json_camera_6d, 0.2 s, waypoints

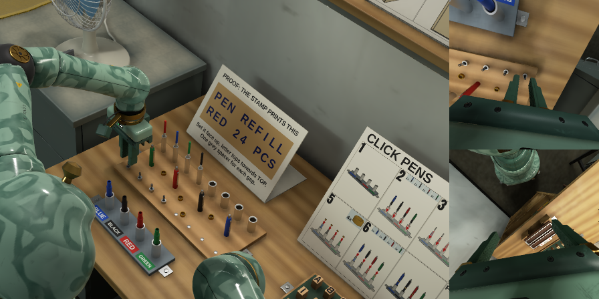R -16 323 1000, -10 73 68, -21 -68 70, 110. L -223 15 1573, -11 73 68, -66 -56 49, 21. Base. Camera 1159, 10 -73 -68
{"right": {"position": [-0.016, 0.323, 1.000], "rotation": [-0.973, 0.067, -0.219, -0.205, -0.683, 0.701], "gripper": 0.110}, "left": {"position": [-0.223, 0.015, 1.573], "rotation": [-0.739, 0.393, -0.547, -0.664, -0.561, 0.494], "gripper": 0.021}, "base": [0.000, 0.000, 0.000]}

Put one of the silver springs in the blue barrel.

{"right": {"position": [-0.016, 0.323, 1.000], "rotation": [-0.973, 0.067, -0.219, -0.205, -0.683, 0.701], "gripper": 0.110}, "left": {"position": [-0.225, 0.022, 1.583], "rotation": [-0.739, 0.393, -0.547, -0.664, -0.561, 0.494], "gripper": 0.021}, "base": [0.000, 0.000, 0.000]}
